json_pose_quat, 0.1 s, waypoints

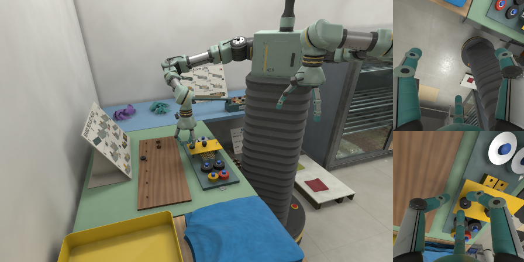R 400 -366 103, 0 0 -100, -49 87 0, 38, tips 0 -27 146, 26 11 146, -20 17 146. L 435 122 361, 0 0 -100, 0 -100 0, 142, tips 0 82 147, 71 -41 147, -71 -41 147. Base. Camera 1268 94 674, -80 -38 -46, -41 91 -4
{"right": {"position": [0.400, -0.366, 0.103], "rotation": [0.003, -0.252, 0.968, 0.001], "gripper": 0.038, "thumb": [0.000, -0.027, 0.146], "index": [0.026, 0.011, 0.146], "middle": [-0.020, 0.017, 0.146]}, "left": {"position": [0.435, 0.122, 0.361], "rotation": [0.001, -1.000, -0.001, 0.001], "gripper": 0.142, "thumb": [0.000, 0.082, 0.147], "index": [0.071, -0.041, 0.147], "middle": [-0.071, -0.041, 0.147]}, "base": [0.000, 0.000, 0.000]}

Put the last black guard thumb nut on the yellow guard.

{"right": {"position": [0.416, -0.406, 0.106], "rotation": [0.002, -0.323, 0.946, 0.002], "gripper": 0.048, "thumb": [0.000, -0.032, 0.146], "index": [0.029, 0.015, 0.146], "middle": [-0.027, 0.017, 0.146]}}
